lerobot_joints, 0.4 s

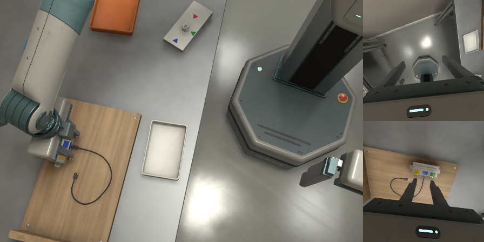R joints -57 134 16 66 136 -61 71, 643 -612 928, 0 0 -100, -98 -19 0, 45. L joints 113 10 -88 85 -68 98 -103, 572 -36 1160, 0 0 -100, 0 -100 0, 128. Torso joints 678. Camera 731 -280 1781, -27 -11 -96, -37 93 0
{"right_j1.pos": -56.5, "right_j2.pos": 133.5, "right_j3.pos": 15.6, "right_j4.pos": 66.2, "right_j5.pos": 135.8, "right_j6.pos": -61.1, "right_j7.pos": 71.1, "right_grip.pos": 35, "left_j1.pos": 113.2, "left_j2.pos": 10.1, "left_j3.pos": -87.8, "left_j4.pos": 85.1, "left_j5.pos": -67.7, "left_j6.pos": 97.9, "left_j7.pos": -102.9, "left_grip.pos": 100, "t1.pos": 678.0}

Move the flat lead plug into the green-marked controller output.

{"right_j1.pos": -57.8, "right_j2.pos": 134.1, "right_j3.pos": 14.7, "right_j4.pos": 65.5, "right_j5.pos": 137.4, "right_j6.pos": -59.8, "right_j7.pos": 71.6, "right_grip.pos": 35, "left_j1.pos": 113.2, "left_j2.pos": 10.1, "left_j3.pos": -87.8, "left_j4.pos": 85.1, "left_j5.pos": -67.7, "left_j6.pos": 97.9, "left_j7.pos": -102.9, "left_grip.pos": 100, "t1.pos": 678.1}
